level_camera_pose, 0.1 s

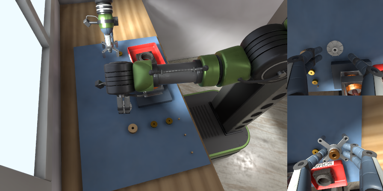R -126 556 614, 0 100 0, -15 0 99, 37, tips 0 -27 145, 12 27 146, -12 26 146. L -47 575 342, 0 100 0, -7 0 100, 66, tips 0 42 146, 12 -40 147, -12 -41 147. Base. Camera 637, 4 84 54, 100 -4 0
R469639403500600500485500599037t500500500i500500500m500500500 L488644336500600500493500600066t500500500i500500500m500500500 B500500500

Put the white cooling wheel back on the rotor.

R469639403500600500485500599022t500509498i500492498m500492498 L488648335500600500494500600066
